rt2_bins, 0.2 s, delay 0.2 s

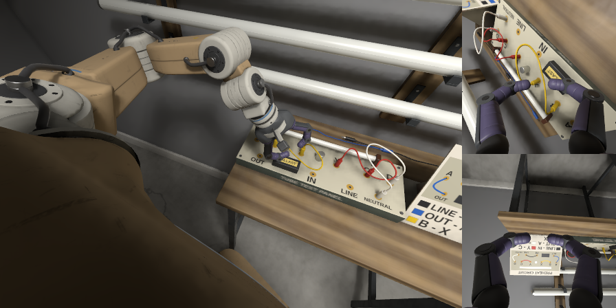R 343 -350 850, 58 27 -77, -42 91 0, 25, tips 0 -21 130, 0 21 131. L 422 170 871, 43 -43 -79, -73 35 -59, 26, tips 0 22 130, 0 -21 131. Base. Head 46 53. Camera 78 53 1288, 42 44 -80, 72 -69 0

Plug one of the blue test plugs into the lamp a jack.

0 128 128 128 128 128 128 204 128 128 128 128 128 128 148 141 132 85 151 174 203 128 128 128 128 128 128 128 128 128 128 128
